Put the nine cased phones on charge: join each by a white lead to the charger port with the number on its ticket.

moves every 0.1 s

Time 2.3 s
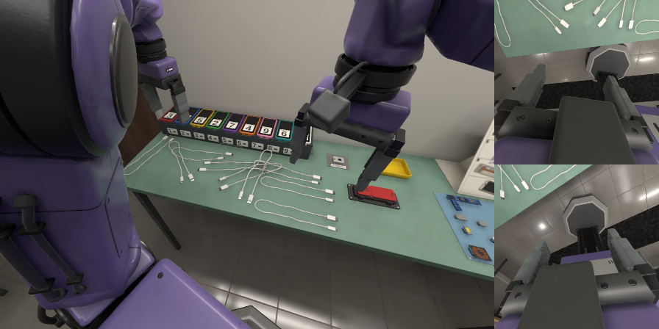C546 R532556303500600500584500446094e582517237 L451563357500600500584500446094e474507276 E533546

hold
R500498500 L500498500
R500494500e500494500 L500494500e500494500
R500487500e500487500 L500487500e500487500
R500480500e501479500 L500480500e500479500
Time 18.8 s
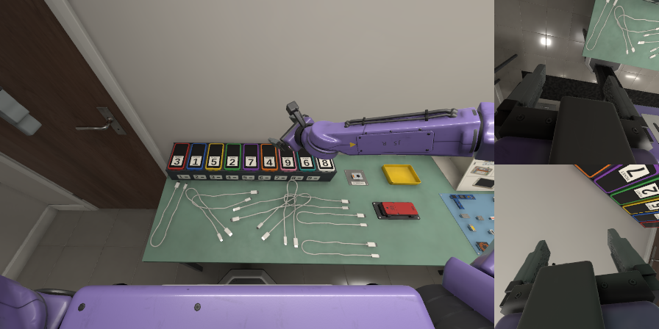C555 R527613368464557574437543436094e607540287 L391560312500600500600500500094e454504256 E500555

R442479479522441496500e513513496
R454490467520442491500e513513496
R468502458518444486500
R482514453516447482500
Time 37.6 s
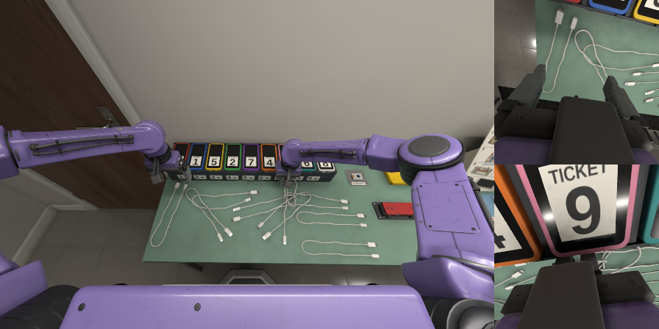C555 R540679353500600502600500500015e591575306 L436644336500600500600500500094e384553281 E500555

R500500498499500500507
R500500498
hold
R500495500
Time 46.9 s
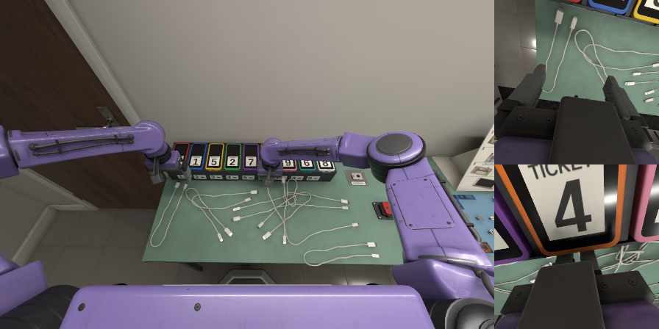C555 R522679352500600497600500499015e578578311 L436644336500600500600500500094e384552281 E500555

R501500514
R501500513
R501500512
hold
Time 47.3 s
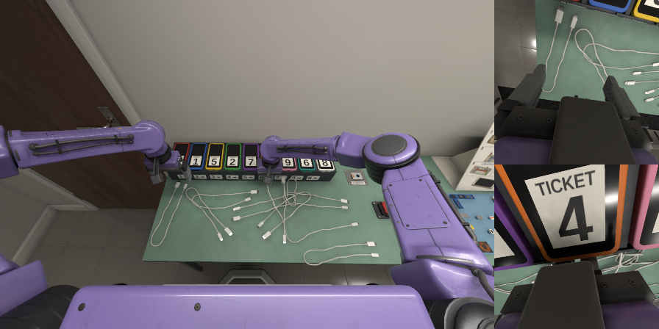C555 R522679354500600496600500500015e576579312 L436644336500600500600500500094e384552282 E500555

hold
R501500504
R501500501
R501500499
R500500498
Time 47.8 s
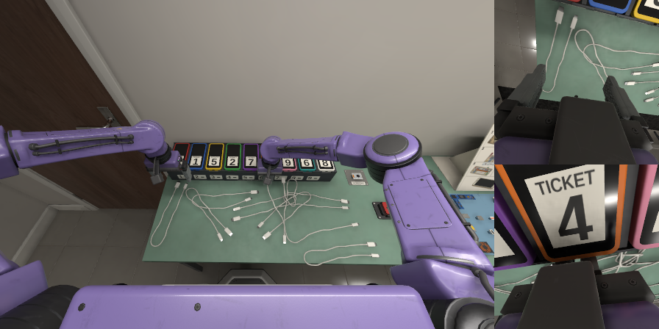C555 R522679354500600497600500499015e577578311 L436644336500600500600500500094e384552281 E500555

hold
R500499498
hold
hold
hold
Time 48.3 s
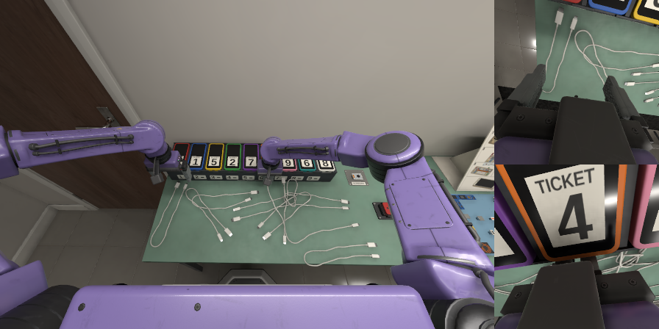C555 R522679353500600498600500499015e577578310 L436644336500600500600500500094e384552281 E500555

R500499498500500500510
R500499498500500500507
hold
hold
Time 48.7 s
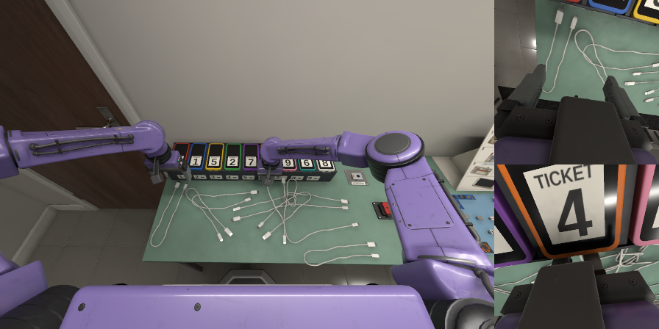C555 R522679353500600498600500499022e577578311 L436644336500600500600500500094e384552281 E500555

R500499500
R500491500e505498499
R503482498500501500500
R515479491500507500503
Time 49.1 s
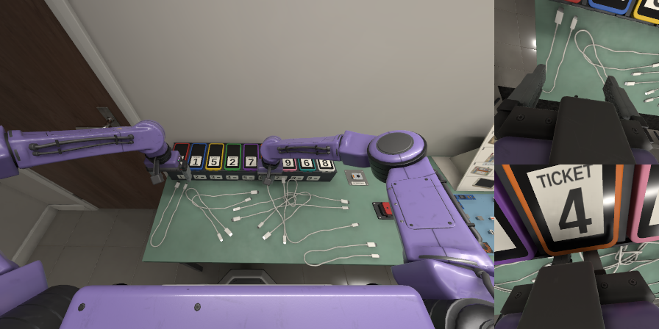C555 R522677353500600498600500499022e578577310 L436644336500600500600500500094e384552281 E500555

R530482480500514500505
R544489471500521500500
R552494464500524500503e549478480
R556498461500526500500e551481475
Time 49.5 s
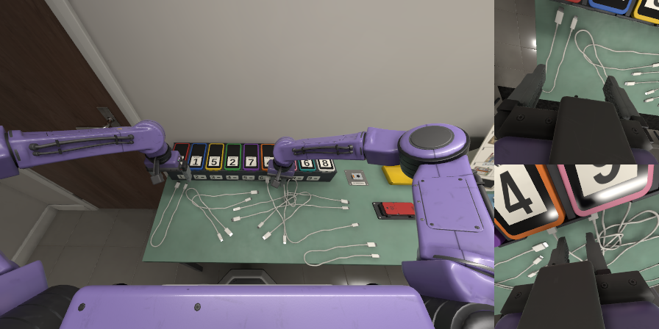C555 R534672346500600498598500481030e590569307 L436644336500600500600500500094e384552281 E500555

R557500459500527500503e551485471
R557500459500527500500e550488467
R558500459499528500503e550490462
R558500460499527500500e548492458
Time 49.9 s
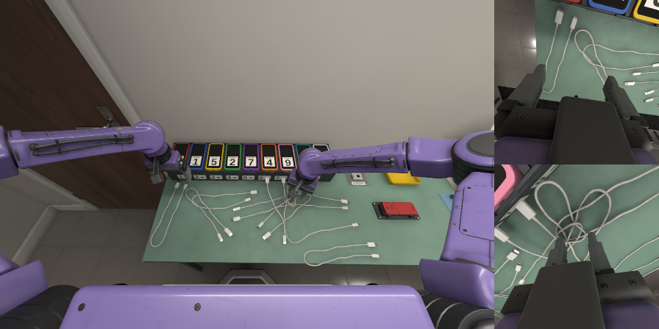C555 R552672333499600499588500453036e607564297 L436644336500600500600500500094e384552281 E500555

R558501460499528500503e547496453
R558501459500527499500e546500447
R558501459500528499503e546505438
R558500459500527499500e543512430
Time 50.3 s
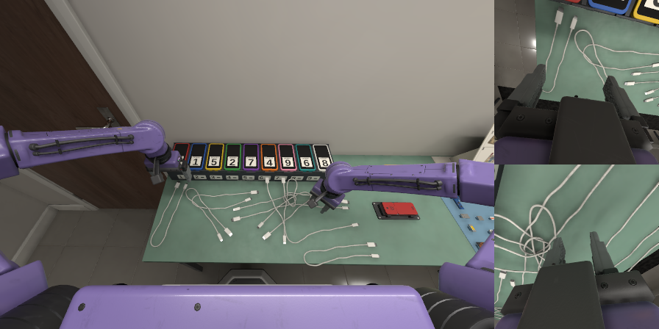C555 R571672321499600500570501429042e622564280 L436645336500600500600500500094e384553281 E500555

R557501459500527499503
R557501460500527499500
R555501460499527499503e523555394
R554502461499527500500e506568388
